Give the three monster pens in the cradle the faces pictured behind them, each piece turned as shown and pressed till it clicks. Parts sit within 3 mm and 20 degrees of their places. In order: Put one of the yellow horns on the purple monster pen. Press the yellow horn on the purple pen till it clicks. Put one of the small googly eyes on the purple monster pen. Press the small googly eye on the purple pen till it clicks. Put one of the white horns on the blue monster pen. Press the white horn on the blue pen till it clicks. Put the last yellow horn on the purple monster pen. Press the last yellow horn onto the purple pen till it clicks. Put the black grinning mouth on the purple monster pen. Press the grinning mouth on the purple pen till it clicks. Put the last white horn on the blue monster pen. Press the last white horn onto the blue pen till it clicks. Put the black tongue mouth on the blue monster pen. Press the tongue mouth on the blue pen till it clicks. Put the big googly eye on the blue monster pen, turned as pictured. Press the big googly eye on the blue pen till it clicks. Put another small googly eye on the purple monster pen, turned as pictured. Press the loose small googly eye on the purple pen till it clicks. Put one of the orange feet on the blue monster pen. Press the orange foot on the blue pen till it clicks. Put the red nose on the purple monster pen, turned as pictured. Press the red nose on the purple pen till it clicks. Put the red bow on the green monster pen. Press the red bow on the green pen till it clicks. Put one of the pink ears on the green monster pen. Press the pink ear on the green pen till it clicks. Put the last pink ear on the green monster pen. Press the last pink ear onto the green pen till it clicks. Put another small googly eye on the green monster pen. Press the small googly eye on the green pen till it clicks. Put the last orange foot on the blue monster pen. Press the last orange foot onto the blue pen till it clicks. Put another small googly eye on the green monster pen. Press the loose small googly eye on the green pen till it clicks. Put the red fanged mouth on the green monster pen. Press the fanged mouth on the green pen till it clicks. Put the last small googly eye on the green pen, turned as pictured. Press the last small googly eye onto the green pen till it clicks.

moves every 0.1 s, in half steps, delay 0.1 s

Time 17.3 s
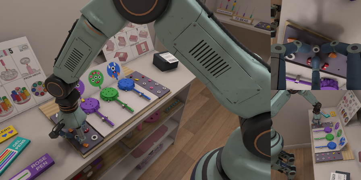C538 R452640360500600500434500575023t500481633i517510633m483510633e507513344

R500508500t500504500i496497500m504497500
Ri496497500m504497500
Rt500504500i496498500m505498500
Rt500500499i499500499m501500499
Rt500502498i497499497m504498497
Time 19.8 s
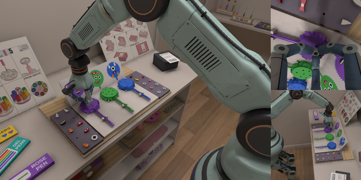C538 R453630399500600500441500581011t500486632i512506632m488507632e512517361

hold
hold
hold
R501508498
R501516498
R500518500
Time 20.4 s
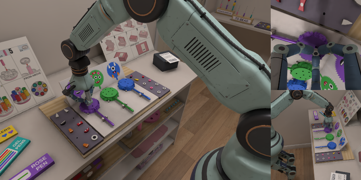C538 R453631399500600500441500581011t500486632i512506632m488507632e512518361

R499512502
R501510503
R500508500
R500506500
R500502500
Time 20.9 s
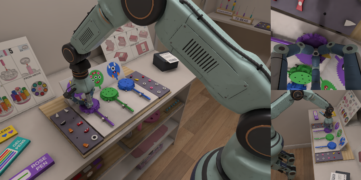C538 R453634399500600500441500581011t500486632i512506632m488507632e511520361

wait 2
Rt500502499i497498498m503498498
Rt500500501i499500500m501500500
Rt500498500i502501500m498501500
Rt500497500i502501500m498501500
Rt500498499
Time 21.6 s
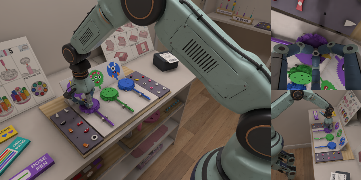C538 R453634399500600500441500581014t500485632i513507632m486508632e511520362

Ri501501500
R500496500t500499500i501501500
R500486500i501501500
R500484500m499501500
hold
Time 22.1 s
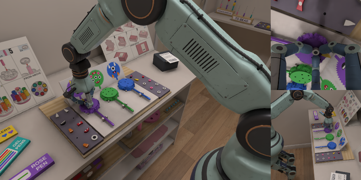C538 R453633399500600500441500581018t500483632i515508632m485508632e511518361

R500498500
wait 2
Rt500505500i496498500m504498500
R499500502
hold
Rt500504500i496498500m504498500
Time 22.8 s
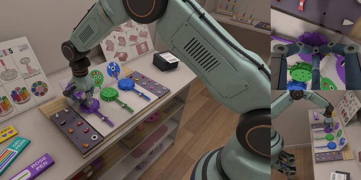C538 R453632400500600500441500581012t500487632i512507632m487508632e511518361

Rt500504500i496498500m504498500
Ri496498500m504497500
Rt500504500i496498500m504497500
Rt500504500i496497500m504497500
Rt500504500i496497500m504498500
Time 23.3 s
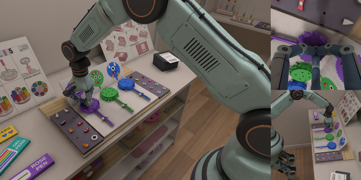C538 R453632400500600500441500581001t500492632i507505633m492504633e511518361

Rt500501499i498498498m502499498
Rt500503498i496497497m504498497
hold
R501500503
hold
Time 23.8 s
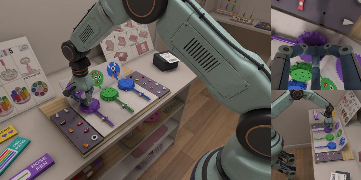C538 R453632400500600500441500581000t500492633i507504633m493504633e512518361

R500504500
R500508500
R500512500t500506496i492495494m508495494
R500518500t500513490i483490485m517490485
R500522500t500519484i476486475m524486475
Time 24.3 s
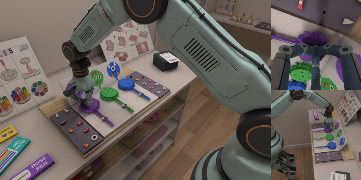C538 R453632400500600500441500581000t500493633i506504633m493504633e511519361

R501526498t500520484i476485474m525486474
R501526498t500518486i478486477m524487477
hold
hold
R501504498t500515488i481488480m521489480
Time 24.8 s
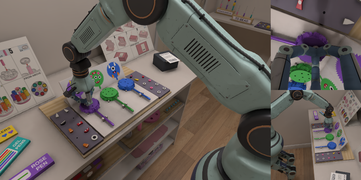C538 R453633400499600501441499581000t500494631i505504631m494503631e511519362

R495482496499502497500t500502496i494495492m508497492
R469474491498504499500t500487500i510505499m491506499
R440474484500506500500t500481502i517509502m485510502
R422494480500508500500
R422510480500508500500t500491501m490506502
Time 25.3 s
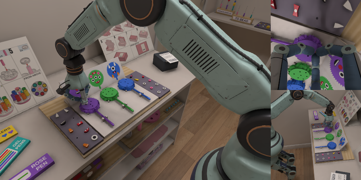C538 R447629398500600500443500582012t500484631i511507630m488506630e509520360

R440528484500506500500i504502501
R461538490500506500500
R480538496
R494528498499502502500
R500516500
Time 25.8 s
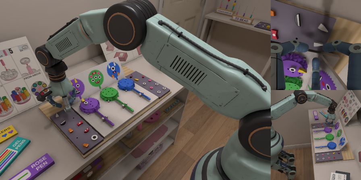C538 R433636394501600500448501586033t500475632i521512633m479512632e501534359

hold
R500500500
hold
hold
hold
R500512500t500506500i495497499m504498500
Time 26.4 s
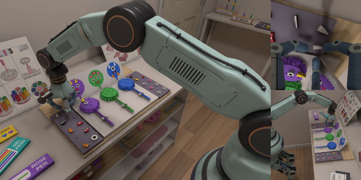C538 R433638394500600499449501586033t500475632i521512633m479512632e501535359

R500522500i495497499
R500524500i496497500m504498500
R500514500502500501500t500503500i496498500m504498500
R500506500t500503500i496498500m504497500
Ri496498500
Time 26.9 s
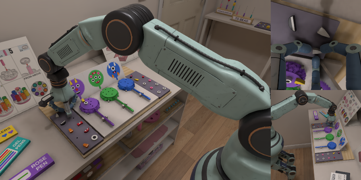C538 R433642394500600500449500586021t500481632i516509632m483510632e500537359

Rt500504500i496498500m504498500
Rt500504500i496498500m504498500
Rt500504500i496498500m504498500
Rt500504500i496497500m504498500
Rt500499500i500499500m502499500
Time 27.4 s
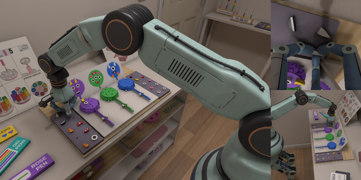C538 R433642394500600500449500586010t500487633i510506633m489507633e500537359

Rt500501499i497498498m502499498
Rt500503497i495497495m505497496
Rt500506496i492496494m506496495
Rt500505497
Rt500503498i494497496m505498497
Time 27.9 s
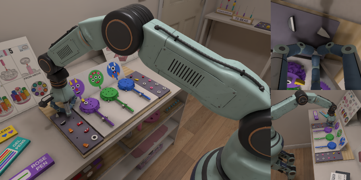C538 R433642394500600500449500586008t500487632i510506632m489506632e500537359

Rt500502499i495497497m504498498
R500488500
R502472501
R505450504500498500500
R515438513500496500500
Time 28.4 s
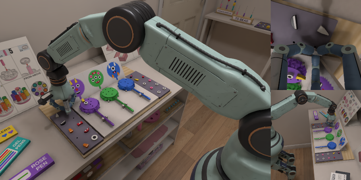C538 R433636395500600500448500586009t500487632i510506633m489506632e501533359

R539444535498494499500
R564464557498492499500
R577482568500492500500
R582494572500492500500
R582500572501492498500
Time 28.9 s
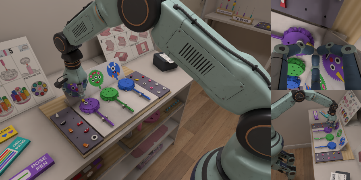C538 R448627407499600500443500582009t500487632i510506633m489506632e509524363

R582500574501492498500
R582500572500492500500
R582500572500492500500
R582500574500492500500
R581502571501492498500
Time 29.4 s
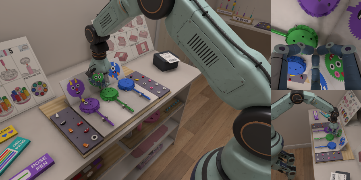C538 R470627427500600500437500578009t500487632i510506633m489506632e520520372

R581500571501492498500
R581500571500492500500
R572502564500492500500
R557504551501494498500
R537510535501496498500i495497496m505499497
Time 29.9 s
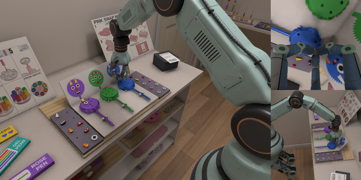C538 R491628445500600499431500573009t500487632i510506633m489506632e530520382

R520516517500496500500
R508512507
R501504503502500501500
hold
hold
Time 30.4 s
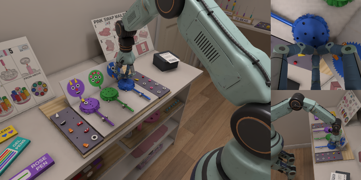C538 R495630449500600500430500571009t500487632i510506633m489506632e532523385

hold
hold
R499506497
R499512497
R499514502
R501514504
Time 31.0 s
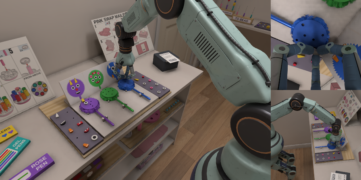C538 R494632449500600500430500571009t500487632i510506633m489506632e532523385

R501512503
R500508500
R498504499
hold
R500500500
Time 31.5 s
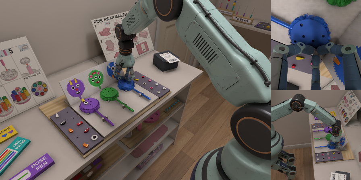C538 R494634449500600500430500571009t500487632i510506633m489506632e531525386

hold
Rt500501500i496498497m503499498
Ri499499499m501500499
Rt500499500i501501500m499501500
Rt500497499i503502500m497502500
Rt500496500
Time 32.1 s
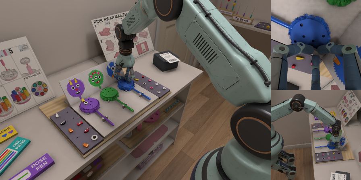C538 R494634449500600500430500571011t500486632i511506633m488507632e531525386

Rt500497500i502501500
Rt500499500i503501500
Ri502501500m499501500
R500498500t500500501
R500492500
R500486500
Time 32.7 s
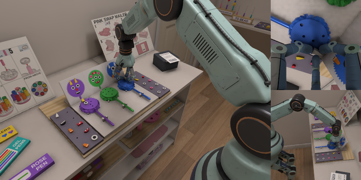C538 R494633449500600500430500571018t500483633i515508633m485509632e531524386

R500490500
hold
hold
Rt500505500i496498500m504498501
hold
R502500501t500505500i496497500m504497500
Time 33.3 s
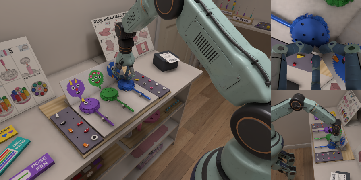C538 R494632449500600500430500571014t500485633i513508633m487508633e531524385

Rt500505500i495497500m505497500
Rt500505500m505497500
Rt500505500i495498500
Rt500505500i495497500m505497500
Rt500502499i497498498m503498498
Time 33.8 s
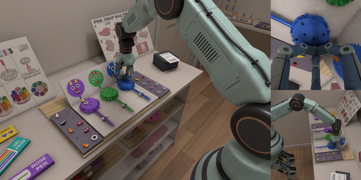C538 R495632449500600500430500571000t500493634i507504634m493504634e532524385

R501500498t500503498i496497497m505497497
Rt500511492i487492489m514492489
Rt500517486i479488479m521488479
R502500501t500520482i476486473m525485472
R502502501t500519483
R500506500i477486475m524486474
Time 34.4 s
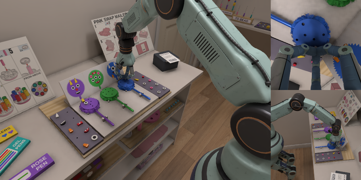C538 R495632449500600500430500571000t500495632i505503632m495504633e532523385

R500510500
R500514500
R500518500
R500522500
R500526500
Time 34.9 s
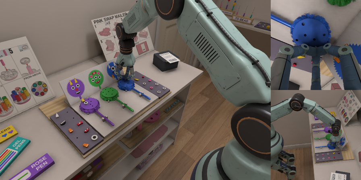C538 R495633449500600501430499571000t500495632i506503632m495503632e532524386

R501526498
hold
Rt500518485
hold
R500522500i477487476m523486476
R502500501t500510490i485491484m515491484
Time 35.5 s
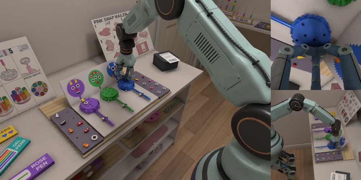C538 R495633449499600501430499571000t500495632i506503632m495503632e532524386

R511478505t500494499i501501496m499500496
R541472523498496499500t500483501i514508500m486508500
R568482536500494500500t500483502i515509502m485509501
R570514536500496500500
R552538527500496500500
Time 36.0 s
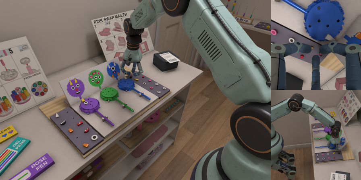C538 R505629454500600500428500569024t500479633i517510632m483510632e536522387

R527542515
R509532505500498500500
R502518501
hold
hold
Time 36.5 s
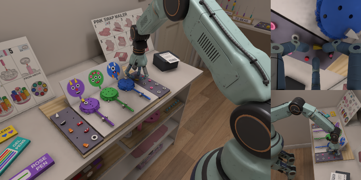C538 R510637457500600500427500568032t500476633i521512633m479512632e539526391

R500500500
R500502500t500506500i496498500m504498500
R502512501
R502522501t500506500i496498500m504498500
R502522501t500504500i496497500m504498500
R500516500t500503500i496497500m504498500
Rt500503500i496497500m504497500
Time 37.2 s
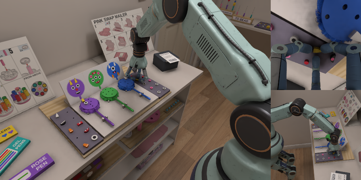C538 R511641457500600500427500568021t500483633i516509633m484510632e538528392

Rt500504500i495498500m504497500
Rt500504500i495498500m504497500
Rt500505500i495498500m504498500
Rt500500499i499499499m501500499
Rt500502498i497498497m503498498
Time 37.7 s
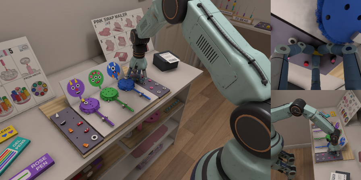C538 R511642457500600500427500568009t500488633i511506634m488506633e538529392

Rt500503496i494496494m506497495
Rt500505496i493496494m507496495
Ri493496495
Rt500504498
hold
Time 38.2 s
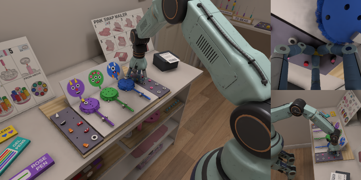C538 R511642457500600500427500568008t500489632i511506632m489506632e538529392

R500488500
R500474500
R497456497
R490442493
R468444473499502502500
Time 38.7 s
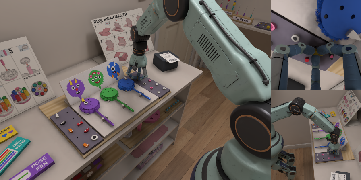C538 R510635457500600500427500568008t500489632i511506632m489506632e539524390

R444458451499504504500
R429478438499504504500
R424492435499504504500
R425500433499502504500
R425500433499502504500
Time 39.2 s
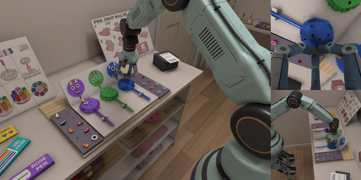C538 R494627442497600499429498570008t500489632i511506632m489506632e532516380

R425500433499504504500m508498495
R423500432499504504500
R423500432498502506500
R425500433498502506500
R425500433499504504500
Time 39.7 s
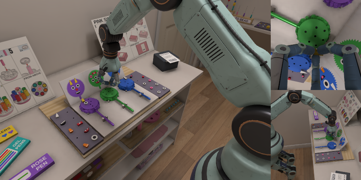C538 R473627424493600499431496572008t500489632i511506632m489506632e523514371

R428500436499504504500
R436504444499502504500
R449506455499502504500
R467512471
R482514484
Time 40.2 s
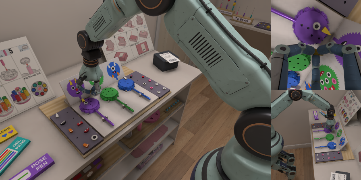C538 R457628410490600498433495574008t500489632i511506632m489506632e517516366

R492510493499500502500
hold
hold
Rt500503498i492497494
R500502500
R499508497500504500500
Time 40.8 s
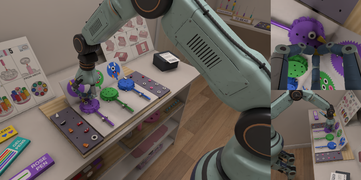C538 R454630408489599498433494574008t500489632i511506632m489506632e516517365

R499514497500508500500
R500514500
R501512504
R501510504
R500508500
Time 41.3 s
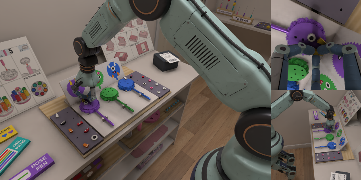C538 R454633408489599499436494577008t500489632i511506632m489506632e515518366

hold
hold
hold
Rt500502500i496499498m504498498
Rt500499500i499500500m501500500
Rt500498500i502501500m498501500
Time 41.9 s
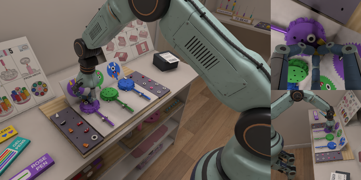C538 R454634408489599499436494577009t500488632i511506633m489506632e515519366

Rt500497500i503501500
Rm498501500
Rt500499500
R498498499500500492500
R498490499502500482500i501501500
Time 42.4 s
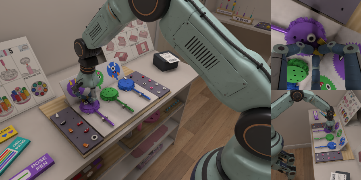C538 R454634408491600499436495577014t500485632i513507632m487507632e514519366

R497488501502500480500
Rt500499500
R500498500
hold
hold
